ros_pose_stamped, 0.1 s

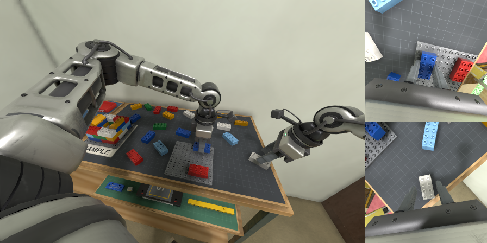R 501 -41 56, 6 38 -92, 99 -16 0, 48. L 426 163 51, 0 0 -100, -94 -34 0, 30. Base. Camera 113 48 405, 67 44 -59, 55 -84 0
right_pose: {position: {x: 0.5010, y: -0.0410, z: 0.0560}, orientation: {x: -0.746, y: -0.636, z: -0.150, w: 0.129}}
right_gripper: {position: 0.0484}
left_pose: {position: {x: 0.4259, y: 0.1625, z: 0.0506}, orientation: {x: 0.819, y: -0.574, z: 0.000, w: 0.002}}
left_gripper: {position: 0.0304}
base: {forward: 0.0000, left: 0.0000, turn_left: 0.000}

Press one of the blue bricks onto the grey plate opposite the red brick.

right_pose: {position: {x: 0.5010, y: -0.0410, z: 0.0399}, orientation: {x: -0.748, y: -0.633, z: -0.153, w: 0.128}}
left_pose: {position: {x: 0.4259, y: 0.1625, z: 0.0396}, orientation: {x: 0.819, y: -0.574, z: 0.000, w: 0.002}}
left_gripper: {position: 0.0000}
